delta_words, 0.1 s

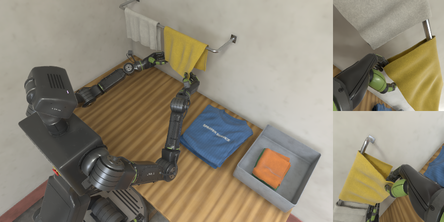R 104 763 890, -27 -2 96, 94 21 26, 0, tips 14 43 122, 21 56 125, 4 55 124, -13 52 122, -28 54 109. L -5 811 1080, 94 -15 -32, -32 0 -95, 52, tips 15 -13 124, 21 -80 126, 4 -80 125, -13 -81 122, -28 -83 109. Base. Camera 1924, 0 76 65, 100 0 0

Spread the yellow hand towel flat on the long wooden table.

R right 0t503513494i499490496m500496498r500500500l500500500 L up 7 close 1t500500500i500500500m500500500l500500500 B500500500
